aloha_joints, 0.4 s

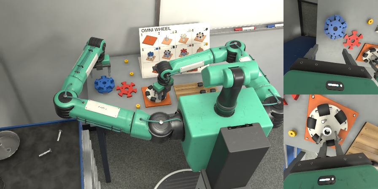R joints 90 -1 -98 95 -91 82 -114, 455 143 47, 0 0 -100, 50 -86 0, 27. L joints 105 69 -101 97 96 -92 27, 569 468 158, 0 0 -100, 0 -100 0, 85. Torso joints 573. Base. Camera -615 450 1362, 64 -11 -76, -17 -99 1
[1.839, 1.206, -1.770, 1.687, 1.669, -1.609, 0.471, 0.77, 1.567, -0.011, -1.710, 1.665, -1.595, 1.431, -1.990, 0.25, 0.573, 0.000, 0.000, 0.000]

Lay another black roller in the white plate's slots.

[1.839, 1.206, -1.770, 1.687, 1.669, -1.609, 0.470, 0.77, 1.567, -0.013, -1.710, 1.662, -1.593, 1.433, -1.991, 0.38, 0.573, 0.000, 0.000, 0.000]
